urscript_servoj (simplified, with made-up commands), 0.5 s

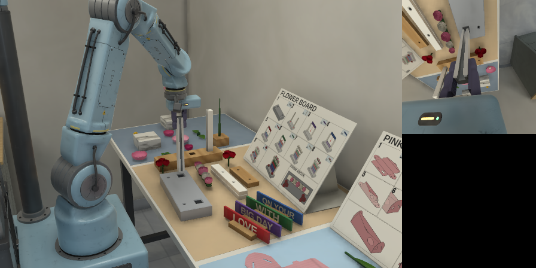R joints -18 15 20 117 -22 58 -58, 394 233 218, 0 0 -100, -100 9 0, 19. Torso joints 455. Base. Camera -44 -934 663, 38 85 -36, 91 -41 -1
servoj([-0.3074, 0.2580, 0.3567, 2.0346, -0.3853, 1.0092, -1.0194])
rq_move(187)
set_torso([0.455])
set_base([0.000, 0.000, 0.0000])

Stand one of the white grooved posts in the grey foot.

servoj([-0.3113, 0.2713, 0.3535, 2.0465, -0.3844, 0.9791, -0.9999])
rq_move(255)
